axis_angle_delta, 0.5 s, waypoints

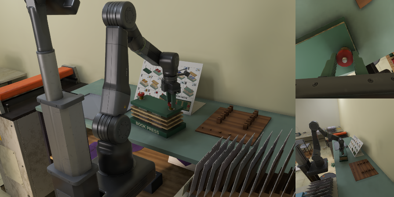R 458 -29 156, 0 1 -100, -48 -88 0, 33. Base. Camera -685 -765 760, 73 56 -39, 59 -81 -7

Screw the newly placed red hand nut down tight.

position: 0.0 0.0 0.0; rotation: 0.00 0.00 -1.00 56.2; gripper: 2.3
base: 0.0 0.0 0.0
